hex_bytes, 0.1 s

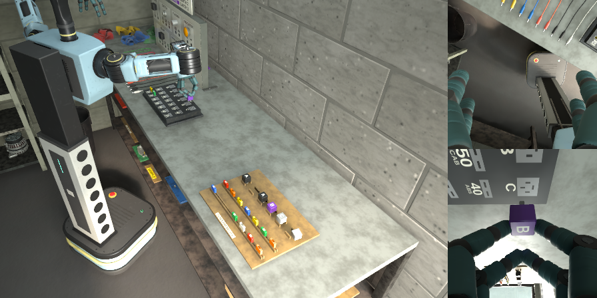R -152 852 1479, 24 88 -41, 87 -1 50, 19, tips 18 -17 129, 19 18 130, -19 4 126, -19 -5 126. L -657 567 1809, 0 100 0, 85 0 -53, 112, tips 19 66 131, 19 -66 131, -19 -66 131, -19 66 131. Base. Camera 1828, 1 63 78, 100 -1 0

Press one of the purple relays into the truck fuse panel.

91080B76F800800800F5C8008008008008008008008008008008008008017FB801800800800000800800800800800800800800800800800800800800800
